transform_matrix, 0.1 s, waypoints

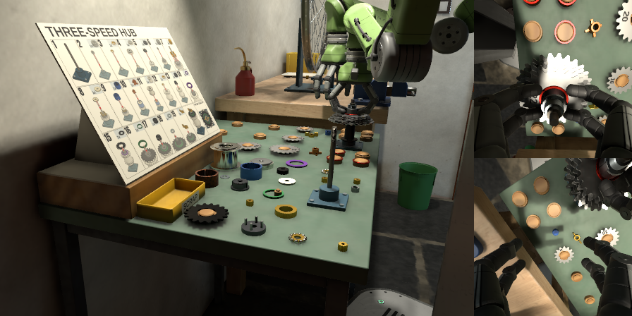R 371 -95 936, 0 0 -100, 8 100 0, 90, tips 19 -53 147, 18 53 147, -18 54 147, -18 -53 147. L 255 -1 894, 0 0 -100, 93 38 0, 30, tips 19 24 130, 18 -22 130, -18 -21 130, -18 22 130. Base. Camera -244 1046 1111, 64 -71 -30, -74 -67 1
right matrix: -0.996 0.084 0.001 0.371 0.084 0.996 -0.002 -0.095 -0.001 -0.002 -1.000 0.936; gripper: 0.090; thumb: 0.019 -0.053 0.147; index: 0.018 0.053 0.147; middle: -0.018 0.054 0.147; ring: -0.018 -0.053 0.147
left matrix: -0.375 0.927 -0.001 0.255 0.927 0.375 -0.001 -0.001 -0.001 -0.002 -1.000 0.894; gripper: 0.030; thumb: 0.019 0.024 0.130; index: 0.018 -0.022 0.130; middle: -0.018 -0.021 0.130; ring: -0.018 0.022 0.130
base: 0.000 0.000 0.000

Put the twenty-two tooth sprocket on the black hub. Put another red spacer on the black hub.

right matrix: -0.996 0.089 0.001 0.370 0.089 0.996 0.001 -0.094 -0.001 0.001 -1.000 0.936; thumb: 0.019 -0.052 0.147; ring: -0.018 -0.052 0.147
left matrix: -0.371 0.929 0.002 0.255 0.929 0.371 -0.004 -0.001 -0.005 0.000 -1.000 0.894; gripper: 0.042; thumb: 0.019 0.030 0.131; index: 0.018 -0.030 0.130; middle: -0.018 -0.030 0.131; ring: -0.018 0.030 0.131
base: 0.000 0.000 0.001
